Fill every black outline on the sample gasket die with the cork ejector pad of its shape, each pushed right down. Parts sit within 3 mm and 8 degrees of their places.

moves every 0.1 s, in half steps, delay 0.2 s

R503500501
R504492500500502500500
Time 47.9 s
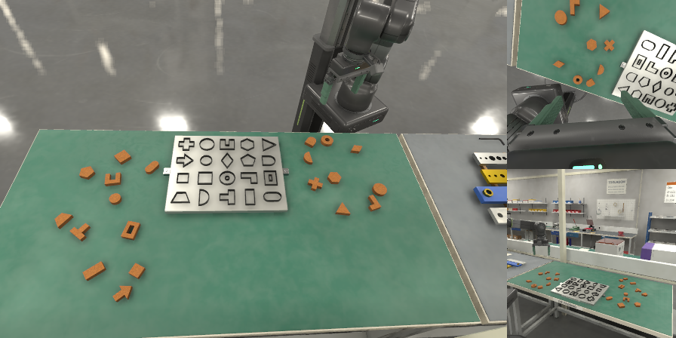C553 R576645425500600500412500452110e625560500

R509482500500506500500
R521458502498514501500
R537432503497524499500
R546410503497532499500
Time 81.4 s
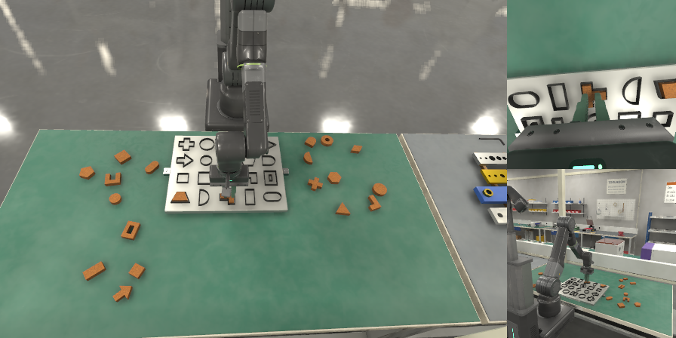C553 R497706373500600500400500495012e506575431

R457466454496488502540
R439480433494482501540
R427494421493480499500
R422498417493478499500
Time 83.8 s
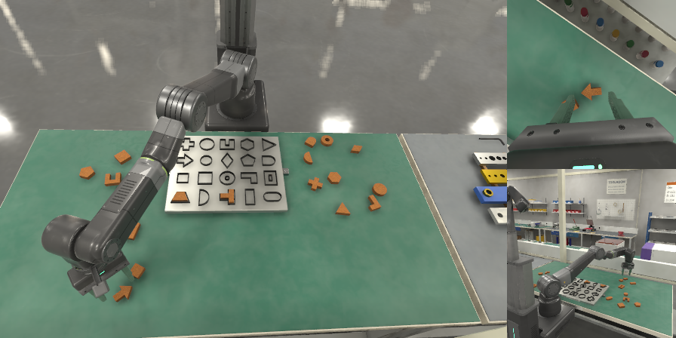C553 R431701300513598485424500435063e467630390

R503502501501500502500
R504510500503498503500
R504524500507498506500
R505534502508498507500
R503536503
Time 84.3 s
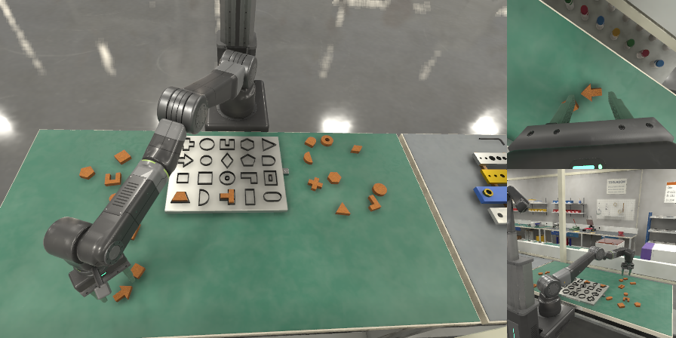C553 R431703300512598487425500434063e468631389

R502532504
R501522502
R503510501
R503502501
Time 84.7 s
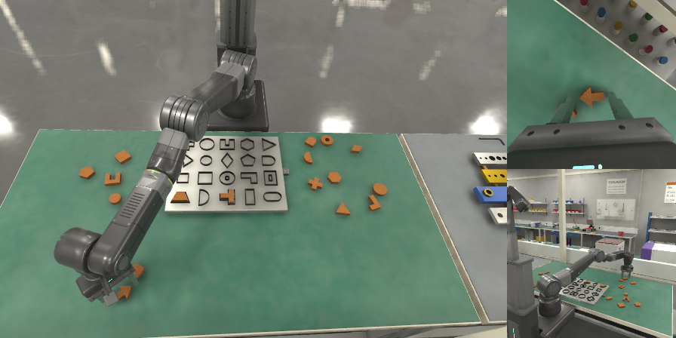C553 R431710300509599490425500434063e469636387

R502500504
R502498504500500500460
R501498502500500500460
R501498502500500500460
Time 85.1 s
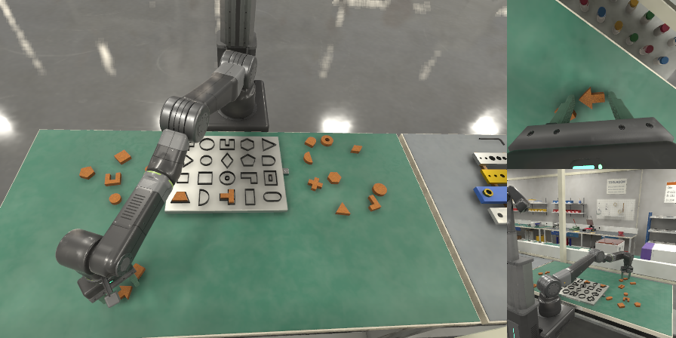C553 R431712300509599489425500434063e469637387

hold
hold
R503498503500500500490
R503498501500500500490
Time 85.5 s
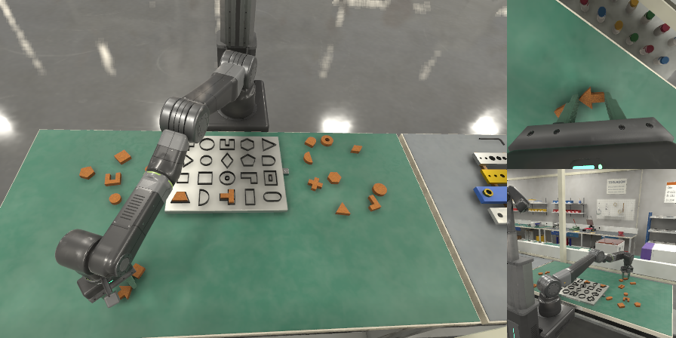C553 R431711299510599490425500434048e469637387

R501498502498500501490
hold
R502498504
hold
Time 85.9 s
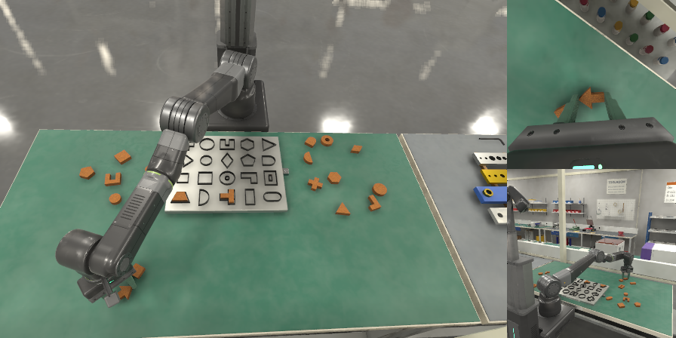C553 R431711299509599489425500434047e469637387

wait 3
R502486504
R503470507500502500500
R509450529500506500500
R514442555500508500500
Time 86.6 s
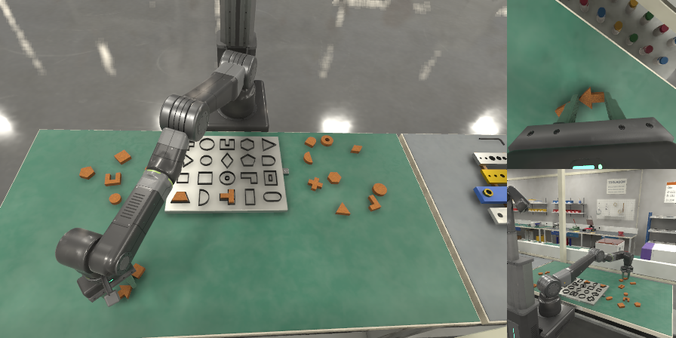C553 R431710300509599489425500434047e469636387

R519450581500514500500
R525470598503518501500
R527486608503518501500
R529494612500518500500
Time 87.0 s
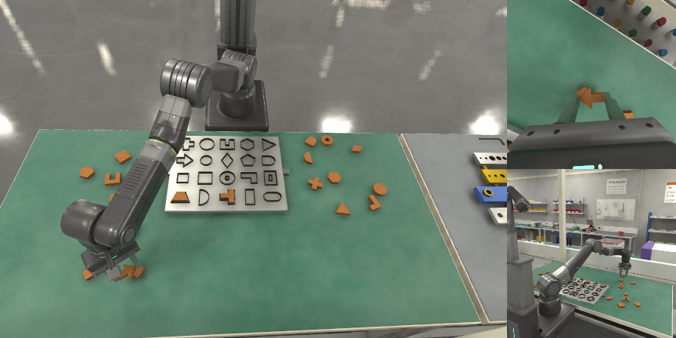C553 R434700313508599488420500440047e471616396

R527498613500520500500
R526498611502520499500
R528500610502518499500
R528500610502518499500
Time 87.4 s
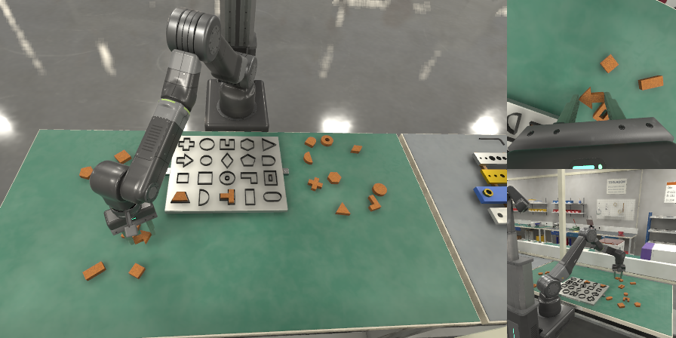C553 R440699336506599487412499453047e475594411

R528498610502520499500
R528498610502520499500
R528500610501520502500
R527500608501518502500
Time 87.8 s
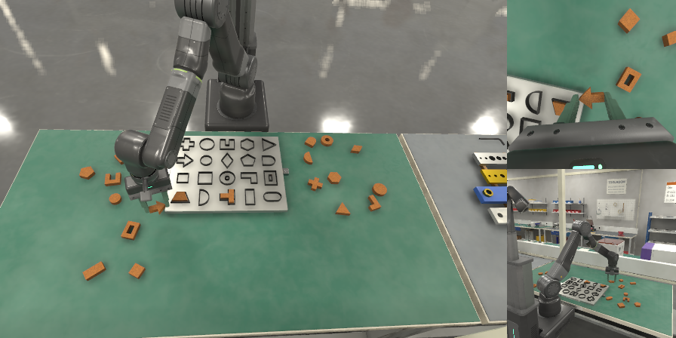C553 R445699356505599486407500464047e479581425

R527498608502518499500
R526498609502520499500
R526500609500520500500
R526502605500518500500
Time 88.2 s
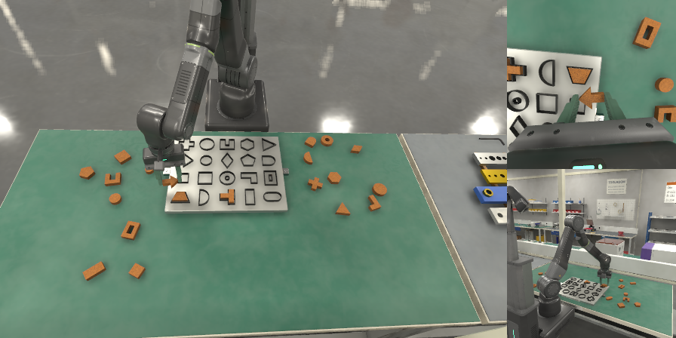C553 R451699382503599486402500480047e484572439

R522506591502516499500
R517512571502512499500
R512512545500508500500
R506506523500504500500
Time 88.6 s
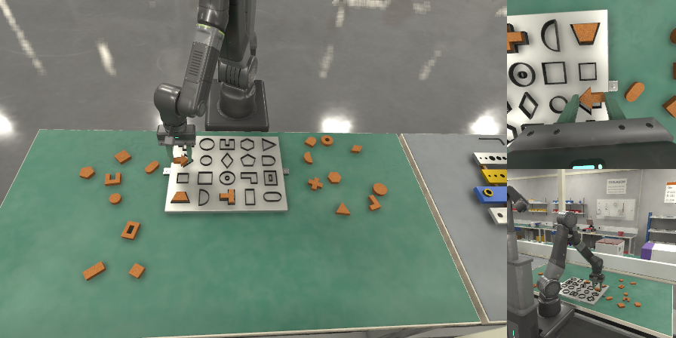C553 R456700403501599486400500492047e488566452

R504502509
hold
hold
hold
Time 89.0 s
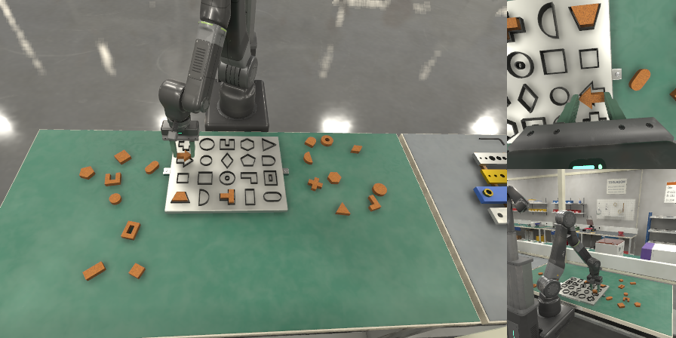C553 R457702408501599486400500495047e489565455

hold
hold
R500500500
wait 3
R500502500
R500504500
R498510501
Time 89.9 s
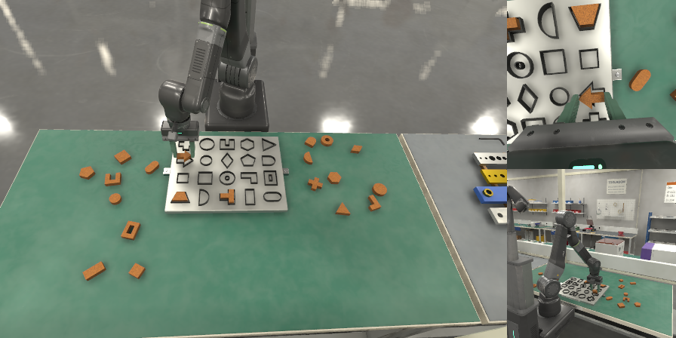C553 R457702408501599486400500495047e488565454

R499514503
R501514502
R503512501
R502510499
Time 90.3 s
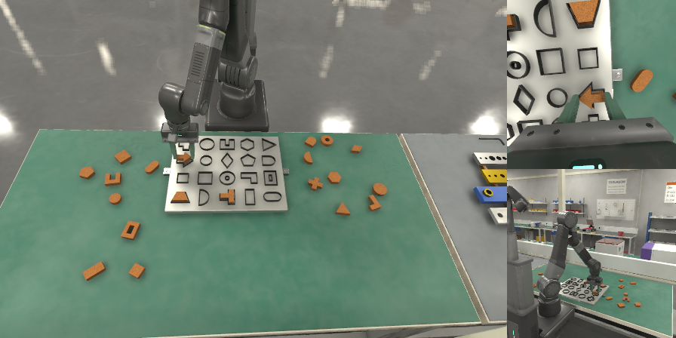C553 R457704408501599486400500495047e487566452

R500506500500500500510
R500506500500500500508
hold
hold
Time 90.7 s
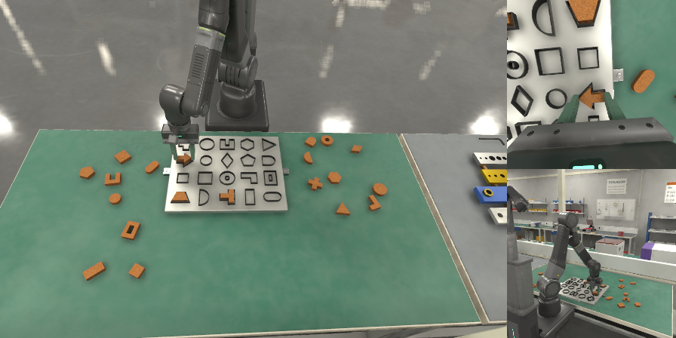C553 R457705408501599486400500495047e487567451

hold
R501492502
R501484502
R501480502503500501500
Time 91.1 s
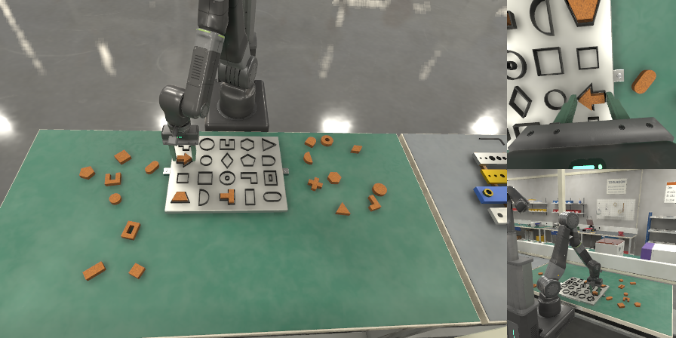C553 R457706408501599486400500495055e487567450

R501482502507500501500
R500490500513500500500
R500496500518500501500
R500500500516500501500
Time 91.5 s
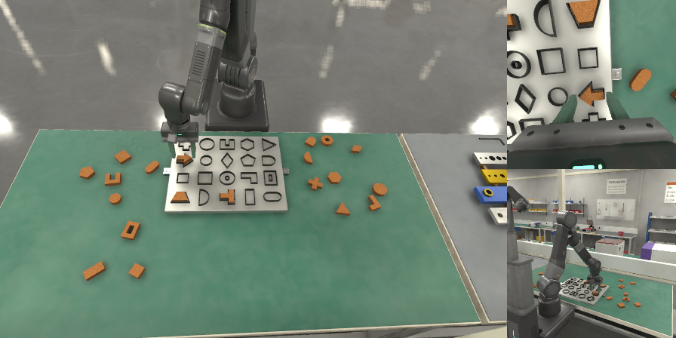C553 R457702408500599489400500495055e488566453

R501502502512500501500
hold
hold
hold
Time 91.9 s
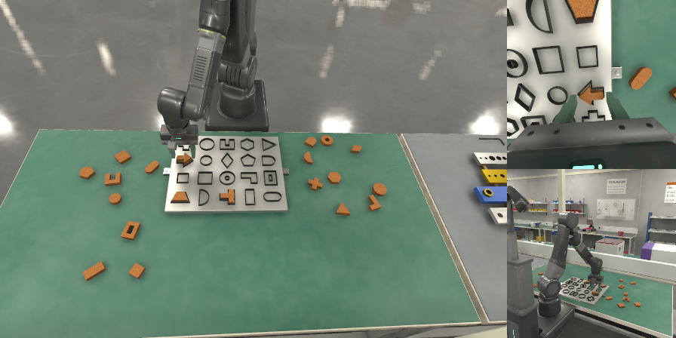C553 R457703408500600500400500495055e488567449

R503498501500500500472
hold
hold
hold
hold
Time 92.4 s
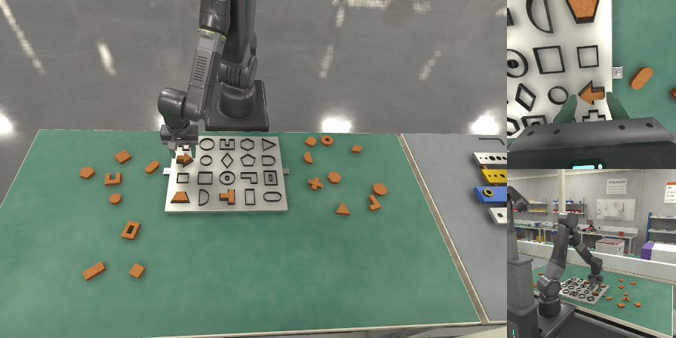C553 R457703408500600500400500495055e488567449

hold
R500504500
R501512502
R501516502
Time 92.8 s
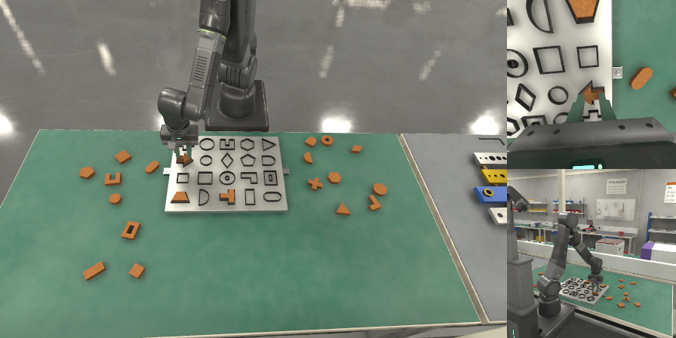C553 R457703408500600500400500495027e488567449

R501514502
R501518502
R501522502
R501526502
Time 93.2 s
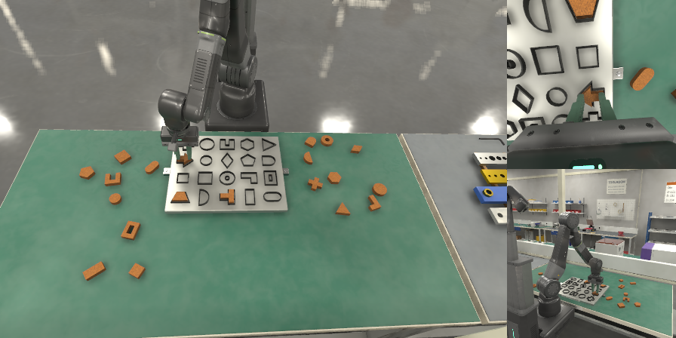C553 R457704408500600500400500495027e487568448

R501530502
R501530502
hold
R501526502
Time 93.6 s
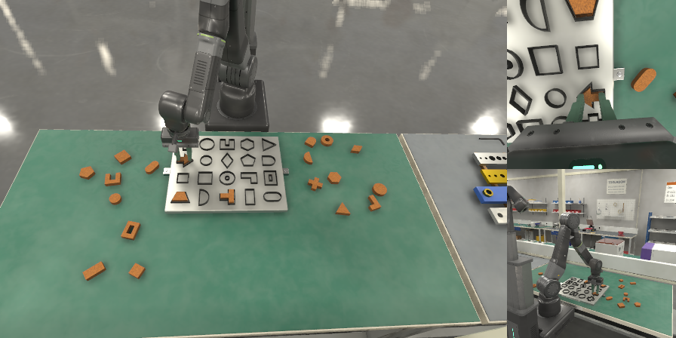C553 R457706408499600499400499495027e487568446

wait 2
R501516502
R502502499502502499518
R499484487
R495466469500504500500
R488468440498510501500
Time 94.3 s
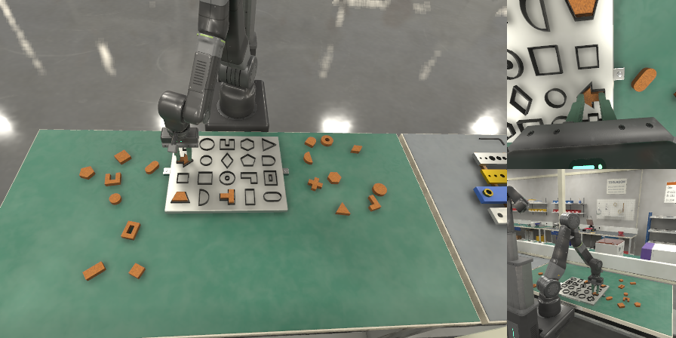C553 R457706408500600500400500495027e487569446

R482482413500514500500
R478494398500516500500
R477498392500516500500
R477500392500516500500
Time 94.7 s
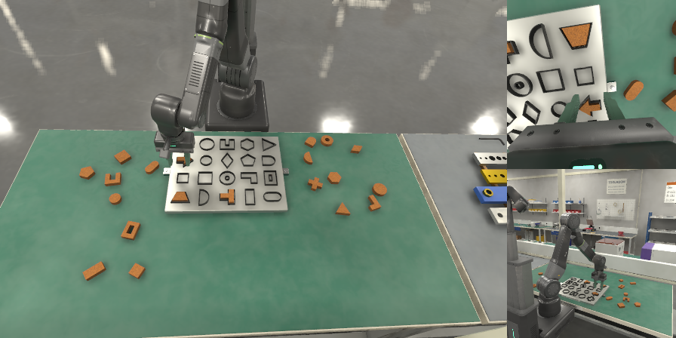C553 R454700396500600500400500502045e487570444

R477500392498516501500
R477500392498516501500
R477498392498516501500
R477498392498516501500
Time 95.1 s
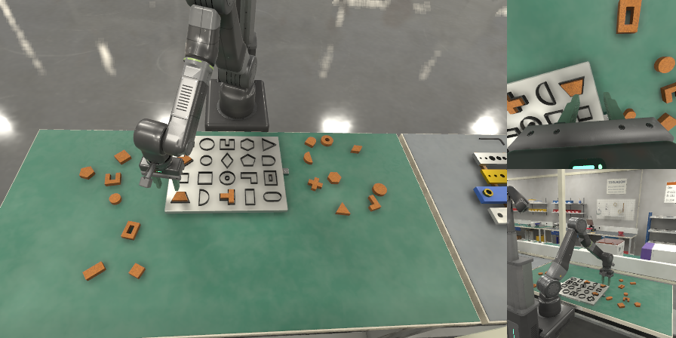C553 R449700372500600500401500514045e483577429

R478498394498516501500
R478500394500516500500
R478500394500516500500
R478500394498516501500
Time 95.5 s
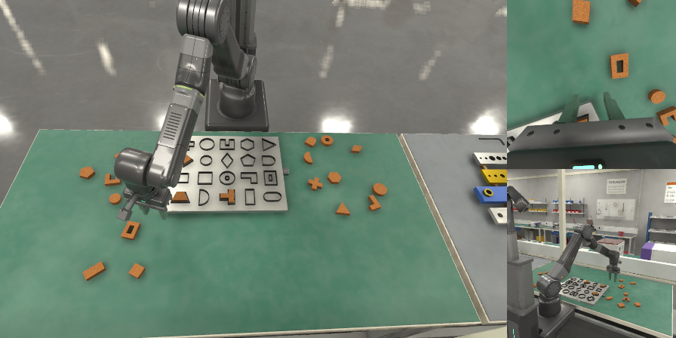C553 R444700348500600500403500526045e480588415

R479500397498516501500
R482502412498514501500
R486504430498510501500
R491502456498506501500
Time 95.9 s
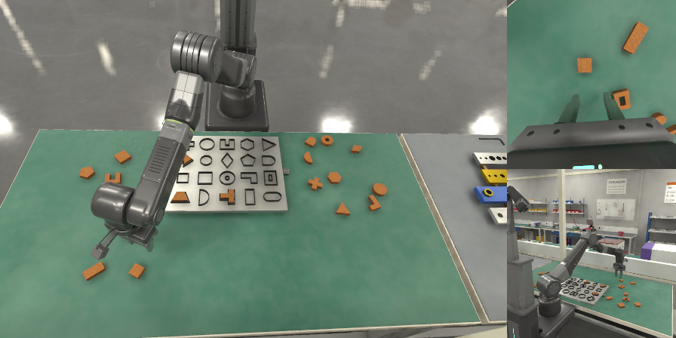C553 R439700325500600501407500537045e477605401

R496500477
R501498493
R502498499
hold
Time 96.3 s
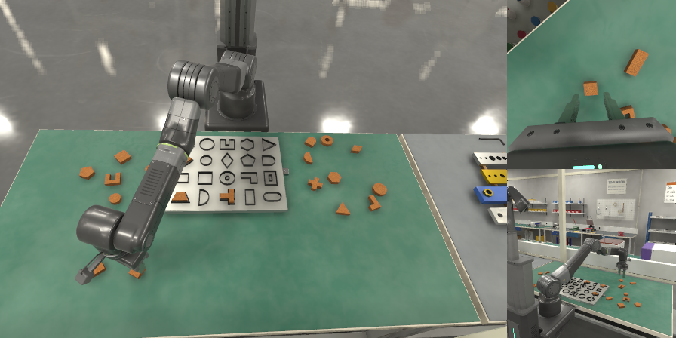C553 R437701314500600501409499542045e475616394

hold
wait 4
R503504503
R503510503500502500500
R503524503
